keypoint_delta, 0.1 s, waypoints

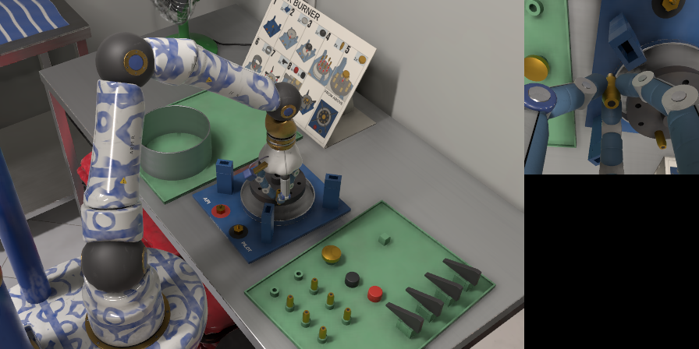R 40 1015 1015, 0 100 -1, -25 0 97, 9, tips 0 -12 146, 10 6 147, -11 6 146. Base. Camera 1175, 0 69 73, 100 0 0

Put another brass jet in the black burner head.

R504504575498500511503499494t500516492i480489487m520489487 B500499500
